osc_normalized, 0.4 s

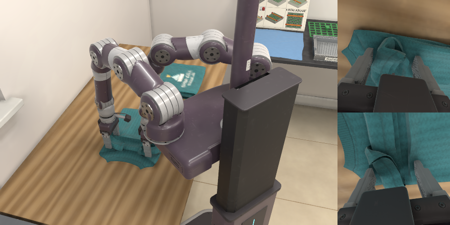R 306 118 35, 0 0 -100, 64 -77 0, 75. L 453 235 36, 0 0 -100, 64 -77 0, 75. Base. Camera -606 578 1090, 65 -40 -65, -55 -83 -4

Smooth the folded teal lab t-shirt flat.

[-0.124, 0.134, -0.014, 0.000, 0.000, 0.000, -0.59, -0.117, 0.142, -0.014, 0.000, 0.000, 0.000, -0.61, 0.000, 0.000, 0.000]
